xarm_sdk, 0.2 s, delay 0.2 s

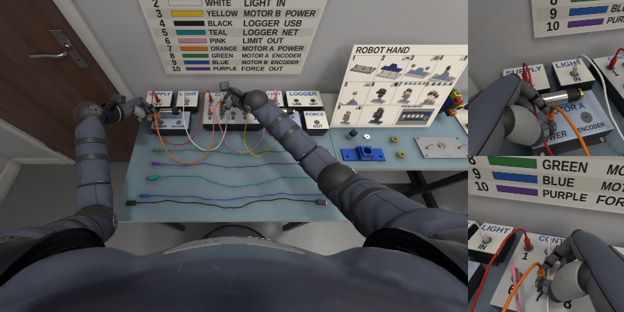R 628 46 80, 5 57 -82, 100 -9 0, 1, tips 14 35 124, 16 58 126, 7 45 64, -10 43 56, -22 41 51. L 581 299 78, 4 -57 -82, -100 -9 1, 1, tips 14 -35 124, 16 -59 125, 7 -44 64, -10 -43 57, -22 -42 52. Base. Head 0 63. Camera 113 0 666, 45 0 -89, 0 -100 0
right.set_servo_cartesian([628.1, 46.4, 80.5, -179.9, -35.0, 84.8])
right.set_gripper_position(13)
right.move_thumb(14.2, 34.9, 124.3)
right.move_index(15.8, 57.8, 125.6)
right.move_middle(6.6, 45.0, 63.7)
right.move_ring(-10.4, 42.8, 56.3)
right.move_little(-21.8, 41.5, 51.3)
left.set_servo_cartesian([581.2, 299.4, 78.0, 179.3, -35.2, -84.7])
left.set_gripper_position(12)
left.move_thumb(14.0, -35.2, 124.2)
left.move_index(15.7, -58.8, 125.4)
left.move_middle(6.6, -44.4, 63.8)
left.move_ring(-9.7, -43.4, 56.8)
left.move_little(-21.9, -41.6, 51.7)
base.move(0.0, 0.0, 0.0)
head.move(0.0, 63.1)

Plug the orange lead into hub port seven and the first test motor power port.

right.set_servo_cartesian([628.9, 45.3, 73.6, -179.9, -35.0, 84.7])
right.set_gripper_position(0)
right.move_thumb(15.4, 44.5, 121.6)
right.move_index(17.1, 49.2, 122.8)
right.move_middle(6.4, 44.9, 63.0)
right.move_ring(-10.6, 42.5, 56.2)
right.move_little(-21.1, 40.6, 52.0)
left.set_servo_cartesian([581.8, 299.4, 72.2, 179.2, -35.2, -84.6])
left.set_gripper_position(0)
left.move_thumb(15.1, -42.4, 122.2)
left.move_index(16.7, -51.7, 123.3)
left.move_middle(6.5, -44.4, 63.8)
left.move_ring(-9.8, -43.4, 56.7)
left.move_little(-21.1, -41.3, 51.1)
